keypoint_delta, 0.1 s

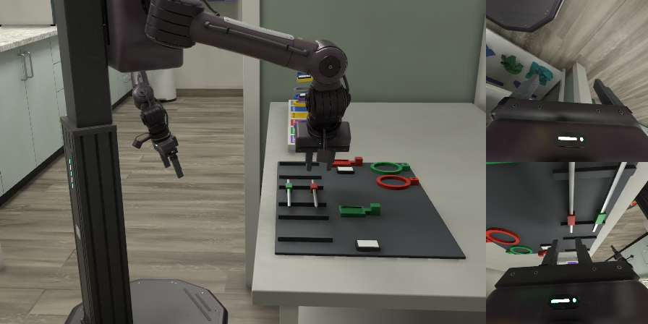R 163 416 1172, 3 82 56, -100 1 3, 32. L -250 667 1845, 26 96 14, -48 0 88, 110. Base. Camera 1305, 0 33 94, 100 1 0

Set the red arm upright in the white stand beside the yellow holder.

R488510478501499500501497503 L500500500500501500500500500 B500500500
